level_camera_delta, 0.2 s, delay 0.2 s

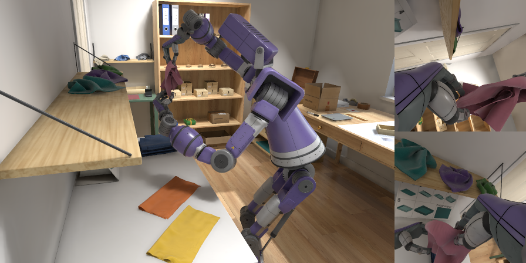R -125 147 1376, 0 100 0, -96 0 29, 0, tips 11 35 125, 22 49 125, 1 51 126, -13 48 122. L -137 288 1361, 42 -47 78, 88 0 -48, 28, tips 15 -25 124, 21 -68 126, 4 -69 126, -13 -69 122. Base. Camera 1460, 1 33 94, 100 -2 0

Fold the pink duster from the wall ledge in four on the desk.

R500500500500500500501t509538481i496478488m503488494r500500500 L501499502500500500484t500491501i500509500m500509500r500510500 B500500500
